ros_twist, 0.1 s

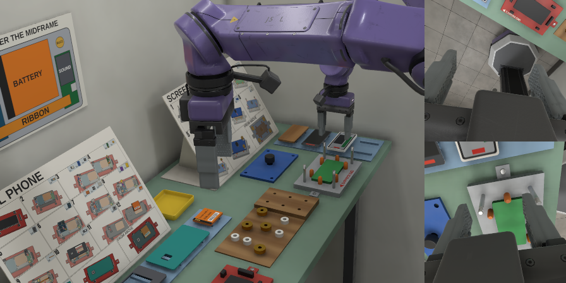R 349 -492 97, 0 0 -100, -95 32 0, 66. L 518 276 394, 0 0 -100, 0 -100 0, 94. Base. Camera 328 1031 803, 22 -88 -43, -97 -21 -7

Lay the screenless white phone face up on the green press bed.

right_twist: {linear: {x: -0.036, y: -0.185, z: -0.076}, angular: {x: 0.00, y: 0.00, z: 0.00}}
right_gripper: {position: 0.066}
left_twist: {linear: {x: 0.000, y: 0.000, z: 0.000}, angular: {x: 0.00, y: 0.00, z: 0.00}}
left_gripper: {position: 0.094}
cmd_vel: {linear: {x: 0.000, y: 0.000}, angular: {z: 0.00}}
